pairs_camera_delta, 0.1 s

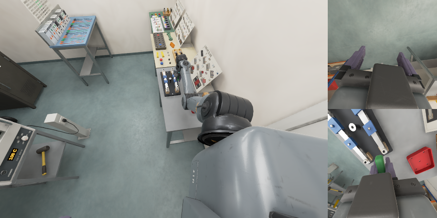R 129 -268 992, 1 47 88, 98 19 -11, 20. L -469 561 489, 0 50 87, 22 -85 48, 94. Base. Head -77 60. Camera 1755, 0 -50 -87

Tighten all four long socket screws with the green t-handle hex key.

R: position x=+7 y=-1 z=+0 rotation rx=+0.1 ry=+0.1 rz=+0.6 grip=-9 | L: position x=+0 y=+0 z=+0 | base forward=+0 left=+0 turn_left=+0.0 | head pan=+0.1 tilt=+0.0
